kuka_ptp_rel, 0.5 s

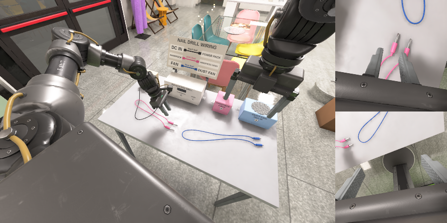R joints 133 -1 -107 95 -67 41 -172, 456 7 1203, 0 0 -100, 0 -100 0, 110. L joints 96 59 -123 104 -36 12 -120, 499 321 911, 12 -48 -87, -97 -25 0, 32. Torso joints 783. Camera 113 45 1475, 52 37 -77, 58 -81 0

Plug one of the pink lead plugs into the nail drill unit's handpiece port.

R: PTP_REL {A1 -0.11, A2 0.17, A3 0.04, A4 0.30, A5 0.08, A6 -0.23, A7 0.17}
L: PTP_REL {A1 -4.54, A2 -3.76, A3 -0.61, A4 -2.13, A5 2.88, A6 -0.74, A7 -4.20}
SET_torso({t1 1.1})
